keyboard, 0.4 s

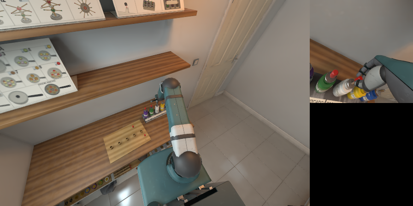R 24 850 735, 0 100 0, -13 0 99, 7, tips 15 37 124, 21 60 125, 4 58 125. Base. Camera 1059, 0 76 65, 100 0 0

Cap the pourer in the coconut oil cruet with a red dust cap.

> f16 x7
